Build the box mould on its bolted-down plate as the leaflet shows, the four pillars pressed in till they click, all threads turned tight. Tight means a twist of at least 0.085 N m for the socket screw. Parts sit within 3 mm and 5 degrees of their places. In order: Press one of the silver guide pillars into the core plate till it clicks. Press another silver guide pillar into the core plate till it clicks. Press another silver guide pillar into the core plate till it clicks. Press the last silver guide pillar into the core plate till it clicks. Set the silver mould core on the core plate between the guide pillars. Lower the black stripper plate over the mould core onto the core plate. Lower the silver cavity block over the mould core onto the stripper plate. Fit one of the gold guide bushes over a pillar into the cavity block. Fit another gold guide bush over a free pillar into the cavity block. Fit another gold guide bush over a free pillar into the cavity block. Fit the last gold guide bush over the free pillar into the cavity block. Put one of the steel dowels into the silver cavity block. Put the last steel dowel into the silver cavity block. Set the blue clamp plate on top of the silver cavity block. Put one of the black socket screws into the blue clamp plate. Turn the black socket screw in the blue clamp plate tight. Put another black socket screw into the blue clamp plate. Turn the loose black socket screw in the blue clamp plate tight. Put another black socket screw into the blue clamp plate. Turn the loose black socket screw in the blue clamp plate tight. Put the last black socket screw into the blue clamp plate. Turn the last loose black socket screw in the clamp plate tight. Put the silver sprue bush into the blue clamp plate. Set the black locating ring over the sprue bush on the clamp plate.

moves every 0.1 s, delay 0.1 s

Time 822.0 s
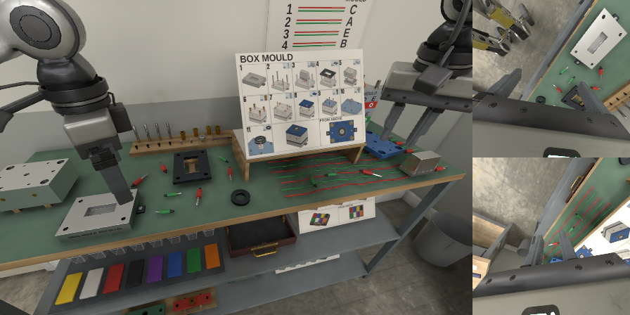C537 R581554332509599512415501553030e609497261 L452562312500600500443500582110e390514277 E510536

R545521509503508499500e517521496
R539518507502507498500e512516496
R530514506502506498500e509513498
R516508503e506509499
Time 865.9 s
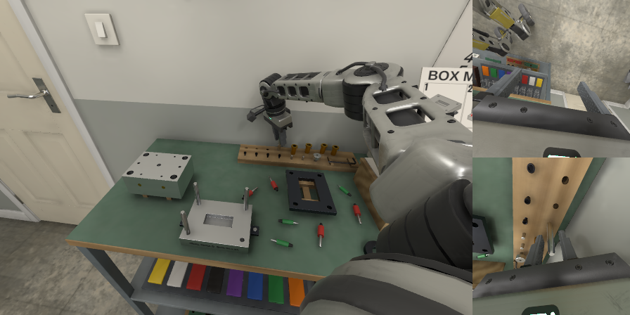C537 R543600407527596512460500592030e563533339 L407562243500600500400500509110e394514172 E460536

hold
hold
hold
R500500500
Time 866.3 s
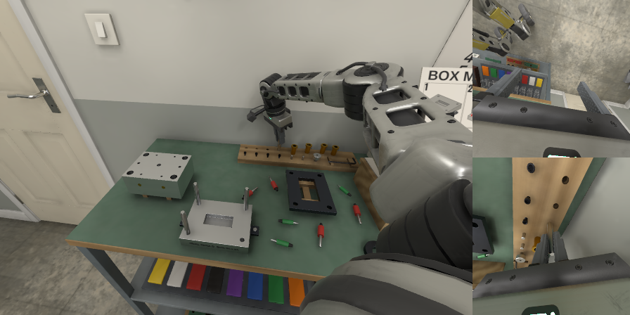C537 R543600407527596512460500592011e563533339 L407562243500600500400500509110e394514172 E460536

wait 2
R500492500
R500485500
R500486500
R500491499
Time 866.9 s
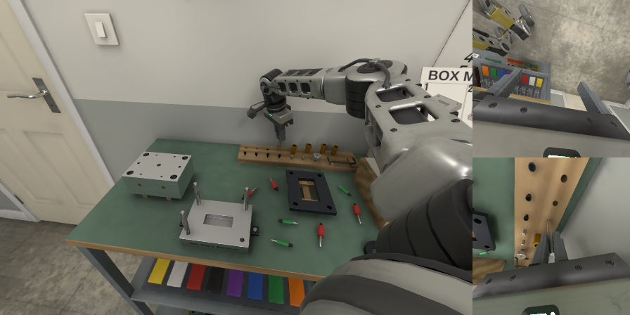C537 R543597407527596512460500591011e564531339 L407562243500600500400500509110e394514172 E460536

R498485492500503499500
R495476483500506500500
R491481468500507500500
R487493454500507500500
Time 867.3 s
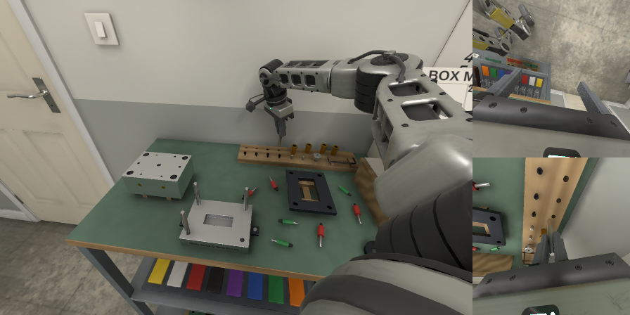C537 R542589402527596511465500594011e567529338 L407562243500600500400500509110e394514172 E460536

R486500448500508500500
R485500446499508500500
R485500446499508500500e515498492
R484501447499507500500
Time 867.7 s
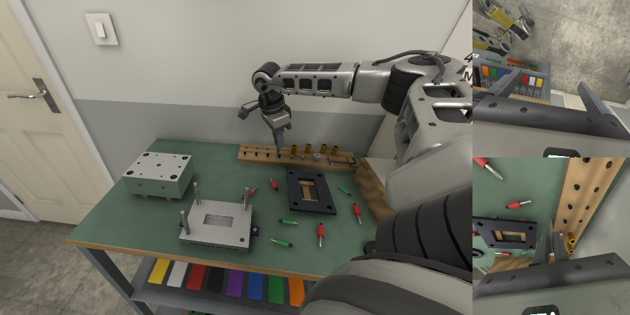C537 R536589380529595508475499597011e577528333 L407562243500600500400500509110e394514172 E460536

R485501446499508500500
R485501446499508500500
R485501446499508500500
R484501446499507500500
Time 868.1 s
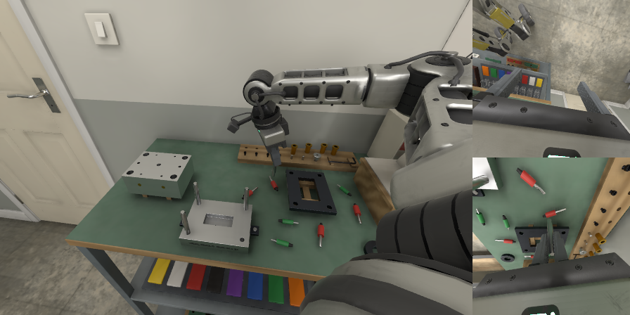C537 R530589357529596505486499599011e582528331 L407562243500600500400500509110e394514172 E460536

R484501447499507500500
R483501447499508500500
R480501448499508500500e483489508
R476501450499508500500
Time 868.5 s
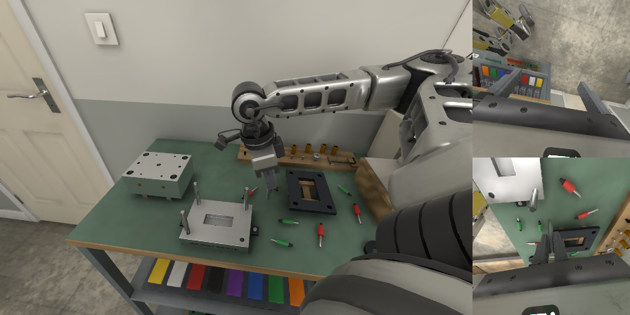C537 R524589334530595502496499600011e580528332 L407562243500600500400500509110e394514172 E460536

R470501453499508500500
R466503457499507500500
R470507467499507501500
R479511477499506501500e469496506
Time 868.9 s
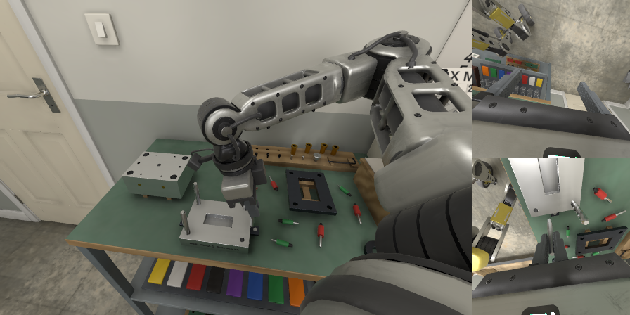C537 R512590315530595499507499600011e565522337 L407562243500600500400500509110e394514172 E460536

R489509488
hold
hold
hold
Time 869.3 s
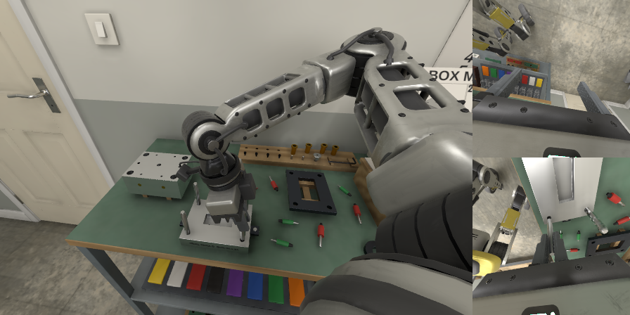C537 R508593311529596497511500599011e556521339 L407562243500600500400500509110e394514172 E460536

hold
R499501500
R499503501
R500504501
R500505500
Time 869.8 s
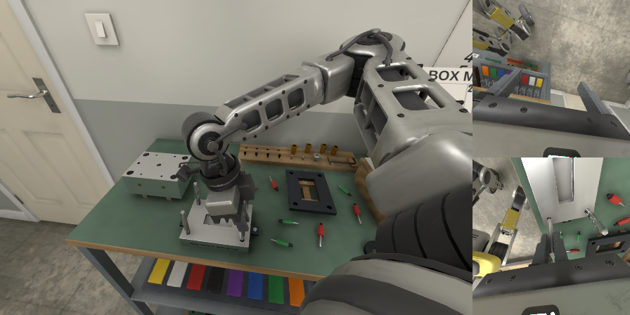C537 R507593311529596497511500599011e556521339 L407562243500600500400500509110e394514172 E460536

R500505500
R500505500
R500504500
hold
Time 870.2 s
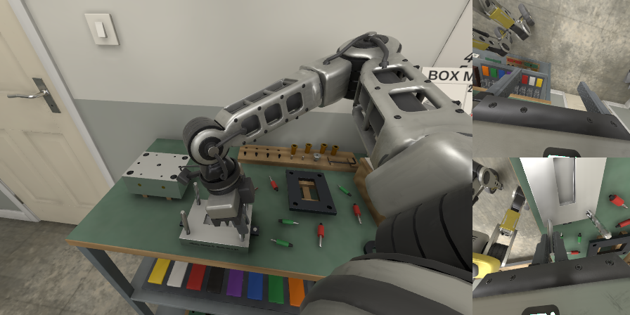C537 R507595311529596497511500599011e556522339 L407562243500600500400500509110e394514172 E460536

hold
hold
R500505500
R500509500
R500510500
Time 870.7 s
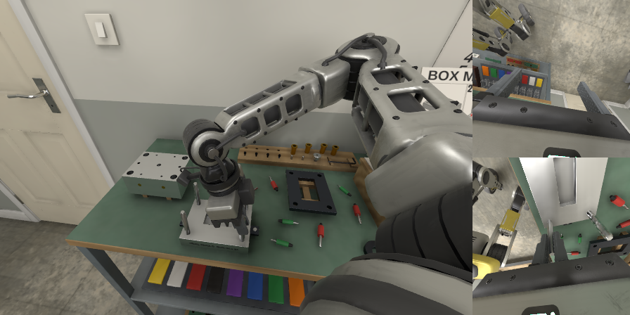C537 R507597311529596497511500599011e555523339 L407562243500600500400500509110e394514172 E460536

R500509500
R500510500
R500510500
R500510500
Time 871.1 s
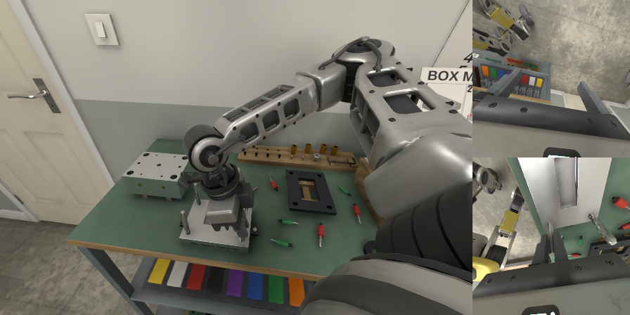C537 R507598311530596497511500599011e555524340 L407562243500600500400500509110e394514172 E460536

R500511500
R500512501
hold
hold
hold
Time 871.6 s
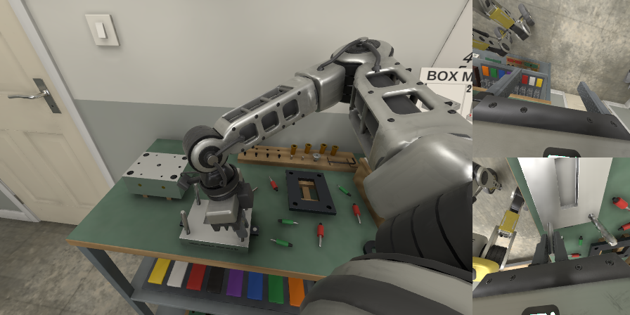C537 R507599312530595497511500599011e554524340 L407562243500600500400500509110e394514172 E460536

R501508500
R501504500
R501501500
R501498500
hold
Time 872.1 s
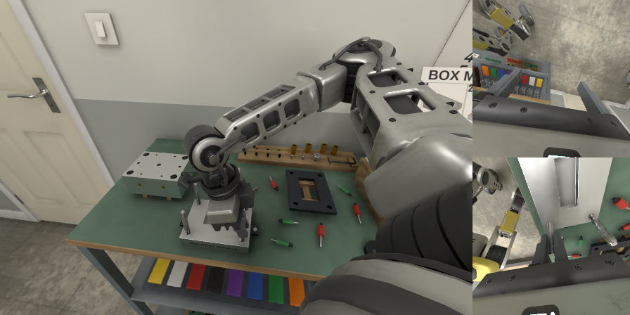C537 R507599311529596497511500599011e555524340 L407562243500600500400500509110e394514172 E460536

hold
hold
hold
R500498500500500499516
hold
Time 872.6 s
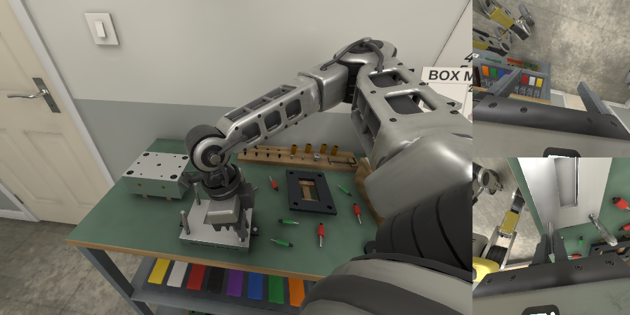C537 R507599311528596497511500599011e555524339 L407562243500600500400500509110e394514172 E460536

hold
hold
R500495500 L495505506500504500500
R500484500 L486512518500511500500
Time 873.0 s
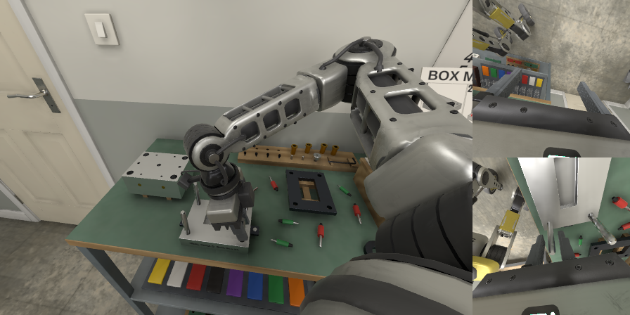C537 R507598311529596497511500599027e555524339 L407562243500600500400500509110e394514172 E460536

R500476500 L478518528500518500500
R500473500e506486496 L473522535500522500500
R500473503499496502500 L471524537500524500500
R499475507498488505500 L470525538500524501500e495503536
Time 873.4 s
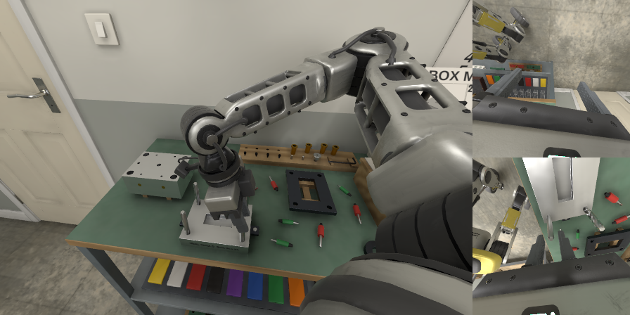C537 R507589311529596497511500599027e557520338 L399569253501600500405501532110e392514181 E460536

R500477511498481507500 L472523536501522501500e497504534
R499477515498478508500 L476520530501519500500e498505530
R499477517498478508500 L484514520501513500500
R498477517498478508500 L492506510501506501500
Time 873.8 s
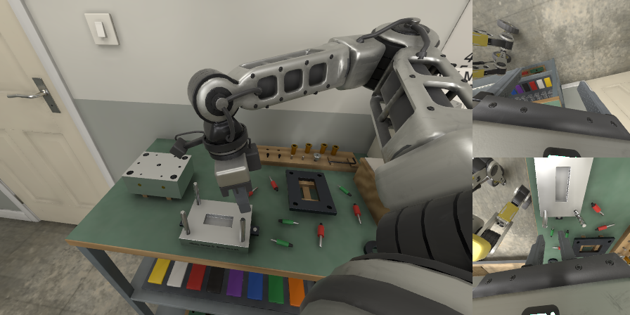C537 R507579316520598500486503599027e565518336 L387579267501600499420501560110e390516196 E460536

R499477517498478508500
R499477517498477508500
R499478516498478507500 L500500499500500500500
R499480514498480507500
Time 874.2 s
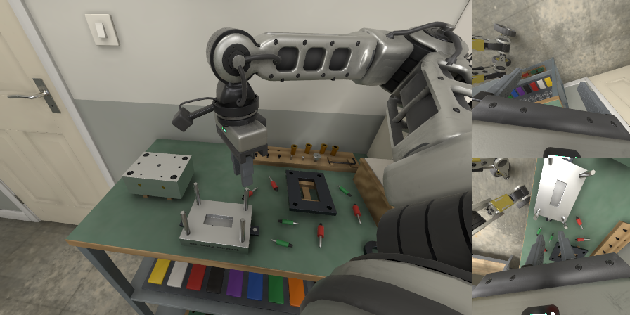C537 R506569323508600501455502589027e573520334 L385580270500600500424500564110e390517198 E460536

R499485510499486505500
R500493505
R499499501500498500500
hold
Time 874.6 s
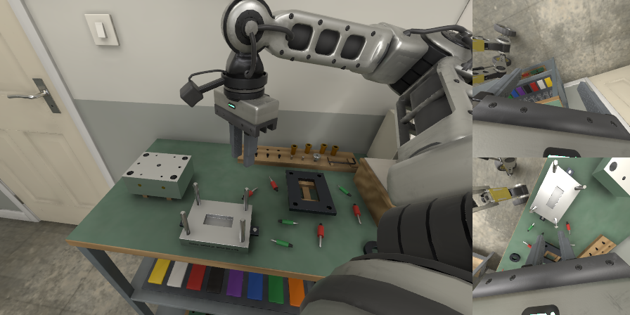C537 R506563327500600500438500578027e576521332 L385580270500600500424500565110e389517198 E460536

hold
B499500498
B498500494
B496500487
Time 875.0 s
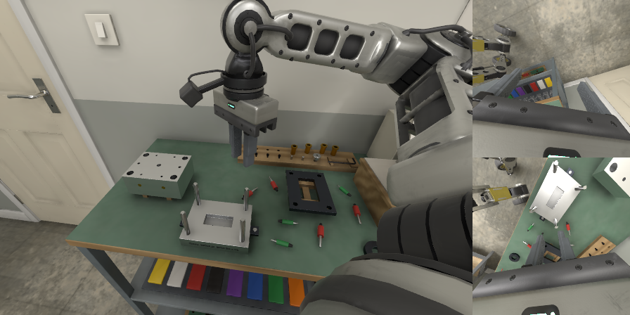C537 R506563327500600500437500577027e577521332 L385581270500600500424500565110e390517198 E460536

R501500500 B495500479
L501500501 B493500472
B491500465
B489501459
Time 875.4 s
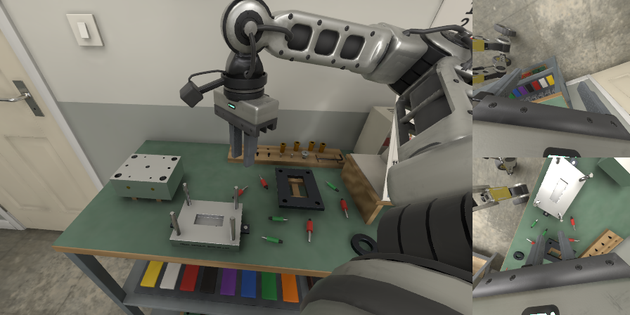C537 R506563327501600500437500578027e577521332 L385581270500600500424500565110e390517198 E460536

R501500500500501501500 B488501452
L500500500 B487501447
R501500500500500500500 B485501441
B484501436
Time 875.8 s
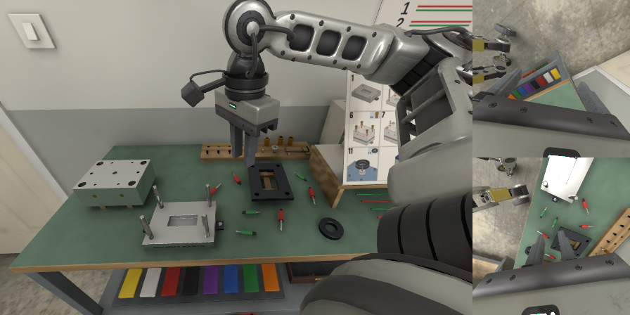C537 R506563327500600500438500578027e577521332 L385581270500600500424500565110e390517199 E460536

B483501431
L500500501 B482501428
B480501424
B480501421
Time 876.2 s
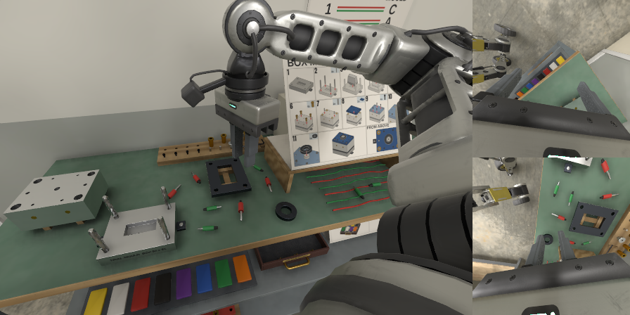C537 R506563327500600500437500578027e577521332 L385581270500600500424500565110e390517199 E460536

L501499500 B479501418
B479502416
B478502415
B478502415
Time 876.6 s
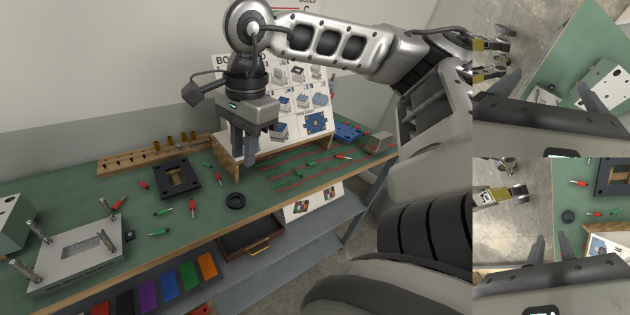C537 R506563327500600500437500578027e577521332 L385580270500600500424500565110e390517199 E460536

B478502415
B479502415
B479501416
B480501418
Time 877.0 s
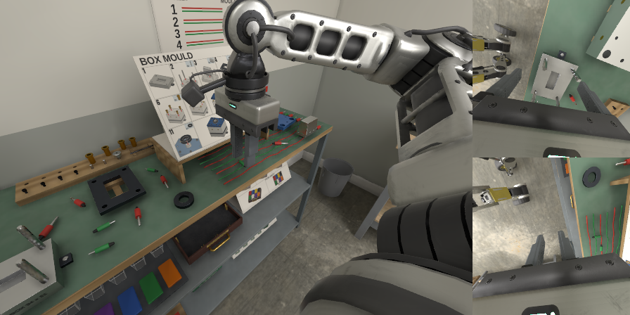C537 R506563327500600500437500578027e581521329 L385580270500600500424500565110e390517202 E460536

B480502421
B481502424
B481501427
B482501431
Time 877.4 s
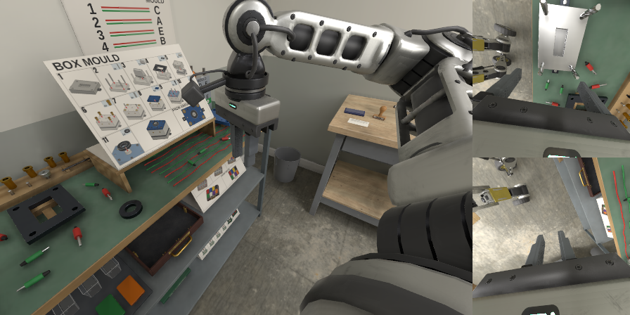C537 R506563327500600500437500578027e577521332 L385580270500600500424500565110e390517199 E460536

L500500500 B484501436
B485501441
L499501499 B487500446
B488500452
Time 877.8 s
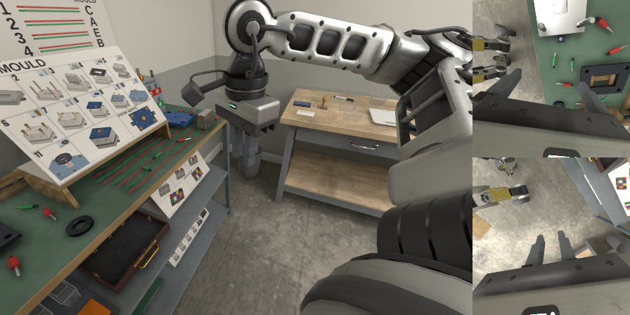C537 R506563327500600500437500578027e580521330 L385580270500600500424500565110e390517201 E460536

B490500459
R499500500 B491501465
B493501472
R499500500 B494500479
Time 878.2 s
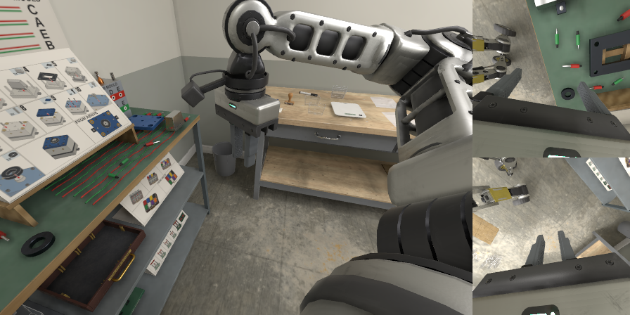C537 R506563327500600500437500578027e577521332 L385581270500600500424500565110e390517199 E460536

L499500499 B496500486
R499500500 B498500493
B503500495
B511500489
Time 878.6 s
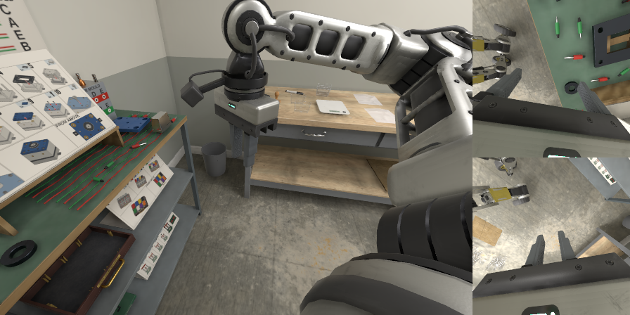C537 R506563327500600500437500578027e576521332 L385580270500600500424500565110e389517198 E460536

B521499479
R500501502 B531499469
L500501502 B540499459
B547498451
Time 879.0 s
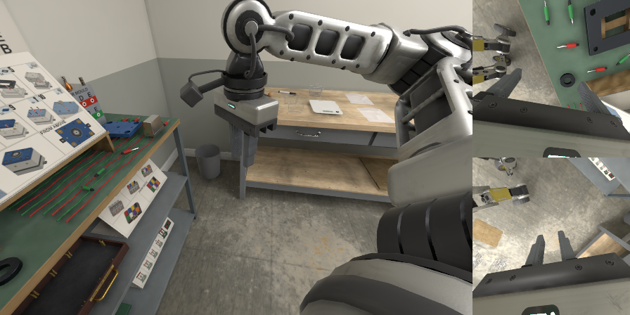C537 R506562327500600500437500578027e576521333 L385580270500600500424500565110e389517199 E460536

B554497444
R501500501 B560496438
L500500501 B565496433
L500500501 B567496430
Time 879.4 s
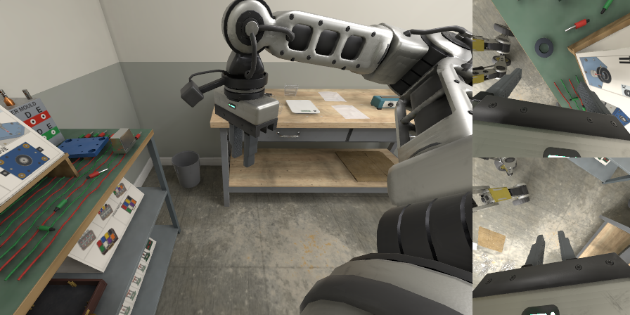C537 R506562328500600500437500578027e577521332 L385581270500600500424500565110e390517199 E460536

B569496428
B569495428
B568495430
B565496433
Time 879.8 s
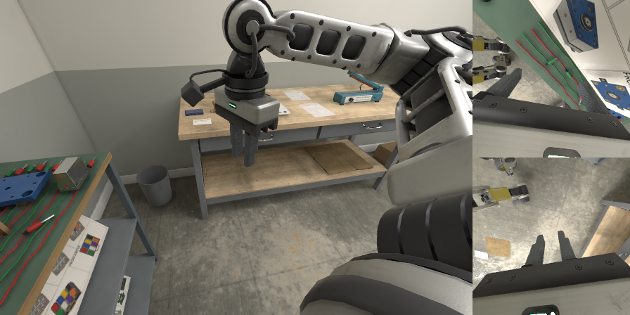C537 R506562327500600500437500578027e577521332 L385581270500600500424500565110e390517199 E460536

B561497437
B555497442
B548497449
B541498458
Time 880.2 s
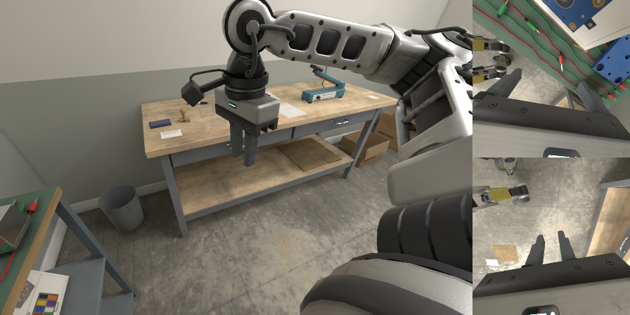C537 R506562327500600500437500578027e578521333 L385581270500600500424500565110e388517203 E460536

B532499467
B523500476
R500500499 L500499498 B513500486
hold
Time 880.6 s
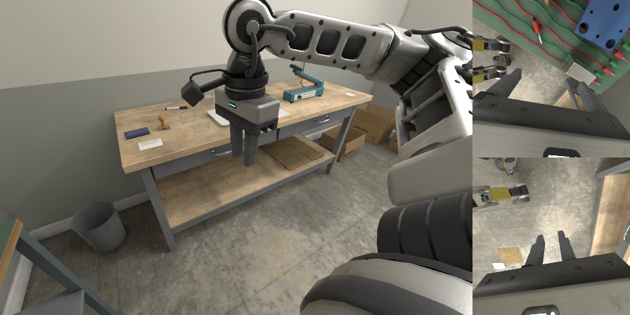C537 R506563327500600500437500578027e577521332 L385581270500600500424500565110e389517200 E460536

hold
R500499499
L500500500
hold
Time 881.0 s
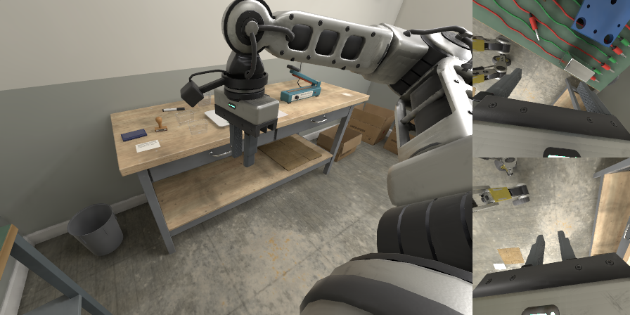C537 R506563328500600500437500578027e577521332 L385580270500600500424500565110e389517199 E460536

hold
hold
E508500
E527500
E552500
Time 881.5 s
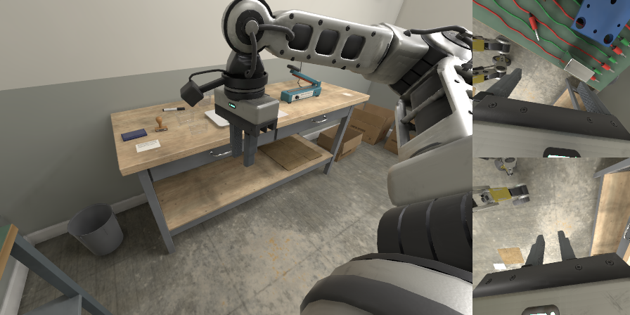C537 R506562327500600500438500578027e577521332 L385580271500600500424500565110e389517199 E461536

E581500
E607500
E631500
E650500
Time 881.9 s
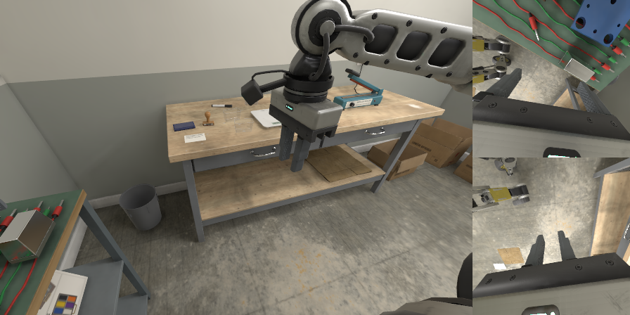C537 R535562323500600500463500593027e604521307 L402580303500600500446500584110e386517233 E477536

E664500
E672500
E674500
E670500
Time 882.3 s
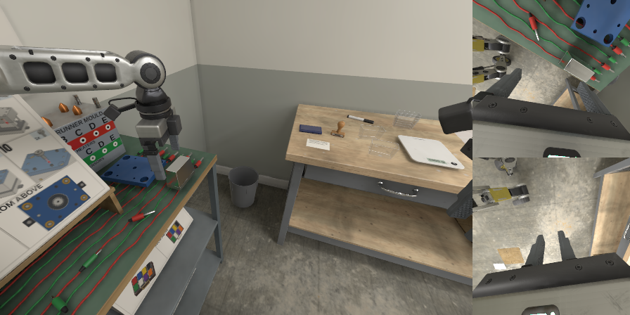C537 R587562284500600500529500596027e631521228 L471580351500600500510500599110e414517307 E516536

E661500
E646500
E626500
E602500
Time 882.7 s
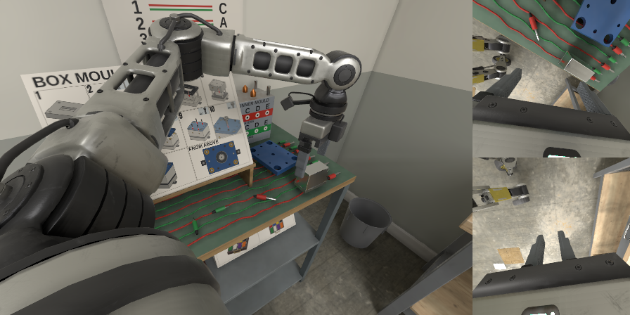C537 R603562225500600500580500560027e606521154 L549580347500600500567500574110e478517345 E552536

E574500
E544500
hold
hold
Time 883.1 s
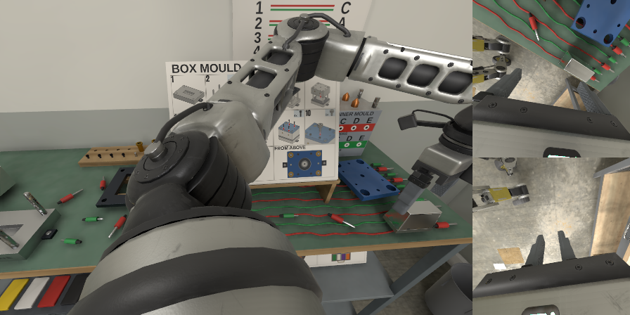C537 R591562182500600500598500520027e563521117 L596580316500600500593500538110e531517345 E578536

hold
hold
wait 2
L512504505500505500500
L525509511500510500500
